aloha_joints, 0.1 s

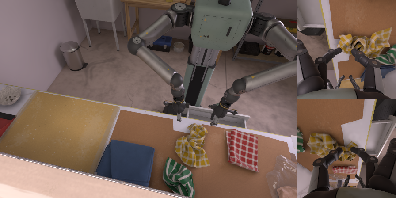R joints 83 38 -102 103 -63 -9 -26, 514 -117 985, 8 21 -97, -100 2 -8, 21, tips 0 -20 145, 23 102 129, 0 18 146, -23 102 129. L joints 97 27 -120 107 -52 -6 -14, 499 79 991, 11 -16 -98, 99 -2 11, 24, tips 0 22 145, 23 -103 129, 0 -20 147, -23 -103 129. Torso joints 891. Base. Camera 1163 -182 1979, -59 -13 -79, -22 98 1
[1.689, 0.470, -2.095, 1.871, -0.911, -0.109, -0.246, 0.19, 0.000, 0.022, 0.145, 0.023, -0.103, 0.129, 0.000, -0.020, 0.147, -0.023, -0.103, 0.129, 1.444, 0.657, -1.773, 1.802, -1.092, -0.151, -0.461, 0.17, 0.000, -0.020, 0.145, 0.023, 0.102, 0.129, 0.000, 0.018, 0.146, -0.023, 0.102, 0.129, 0.891, 0.000, 0.000, 0.000]

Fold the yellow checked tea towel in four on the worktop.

[1.694, 0.453, -2.107, 1.891, -0.915, -0.147, -0.273, 0.19, 0.000, 0.022, 0.145, 0.023, -0.103, 0.129, 0.000, -0.021, 0.146, -0.023, -0.103, 0.130, 1.444, 0.657, -1.773, 1.802, -1.092, -0.150, -0.461, 0.16, 0.000, -0.020, 0.145, 0.023, 0.102, 0.130, 0.000, 0.019, 0.146, -0.023, 0.102, 0.129, 0.891, 0.000, 0.000, 0.000]
